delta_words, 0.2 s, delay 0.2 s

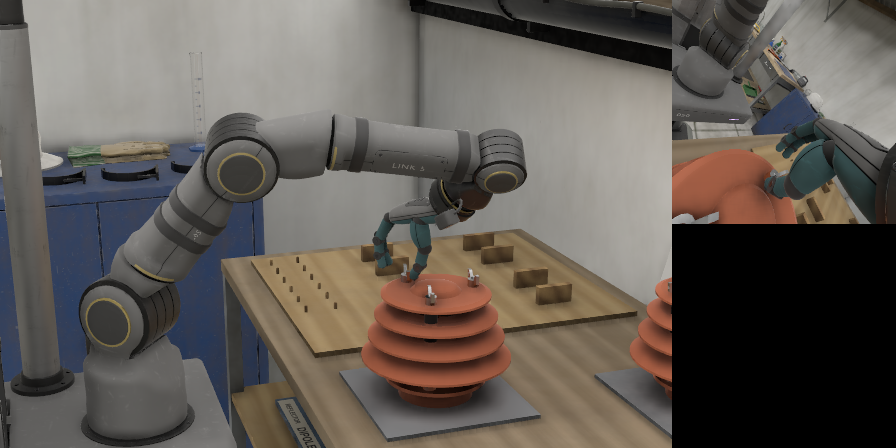R 79 453 1335, -16 98 14, -74 -21 64, 34, tips 10 16 104, 20 62 105, 6 63 105. Base. Camera 628, 0 28 96, 100 1 0

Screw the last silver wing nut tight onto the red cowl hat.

R right 10 away 1 tipnear 7 tipright 8 open 1t502499501i500500500m500500500 B500500500
